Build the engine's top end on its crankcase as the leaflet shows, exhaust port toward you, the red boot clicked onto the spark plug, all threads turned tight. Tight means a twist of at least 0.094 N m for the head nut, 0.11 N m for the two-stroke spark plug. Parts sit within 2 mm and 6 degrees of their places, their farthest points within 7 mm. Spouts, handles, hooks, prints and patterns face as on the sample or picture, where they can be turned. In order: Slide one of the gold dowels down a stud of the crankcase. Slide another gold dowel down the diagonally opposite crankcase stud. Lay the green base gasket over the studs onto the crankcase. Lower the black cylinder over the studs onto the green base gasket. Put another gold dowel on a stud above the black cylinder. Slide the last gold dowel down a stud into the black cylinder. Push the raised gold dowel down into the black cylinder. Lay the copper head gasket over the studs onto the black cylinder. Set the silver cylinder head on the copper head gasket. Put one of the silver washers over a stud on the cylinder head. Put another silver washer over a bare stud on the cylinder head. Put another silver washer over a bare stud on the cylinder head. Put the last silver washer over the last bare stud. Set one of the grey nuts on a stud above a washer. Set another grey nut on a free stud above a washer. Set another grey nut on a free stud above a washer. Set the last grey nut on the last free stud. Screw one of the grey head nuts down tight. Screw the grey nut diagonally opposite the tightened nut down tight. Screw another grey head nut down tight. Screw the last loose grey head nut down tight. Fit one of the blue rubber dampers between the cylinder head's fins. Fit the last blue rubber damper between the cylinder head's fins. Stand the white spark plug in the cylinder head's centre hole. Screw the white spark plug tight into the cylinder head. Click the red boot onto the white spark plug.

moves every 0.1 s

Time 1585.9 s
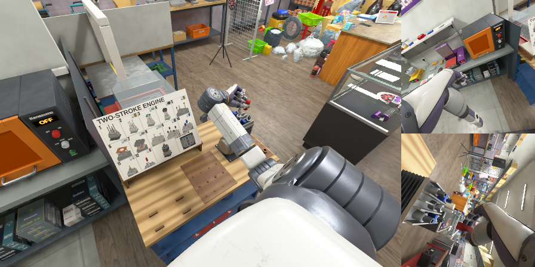C547 R547621407590543504495501600014t515533624i524562625m506563625r490543556l478542551e549622319 L355577210512598512570500429096t515512623i521394624m504394625r487393622l472396602e401584136 E456547

R487504514500497490500
R493510507500498495500
R497511503
hold
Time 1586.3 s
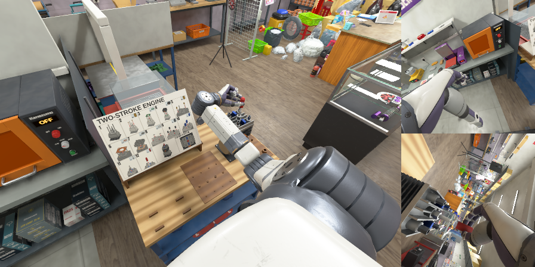C547 R542622412595532507492502600014t515533624i523562625m506563625r490543556l478542551e547621321 L355577210512598512570500429096t515512623i521394624m504394625r487393622l472396602e401584136 E456547

hold
hold
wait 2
R500502500501500499500
R499504500502500498500
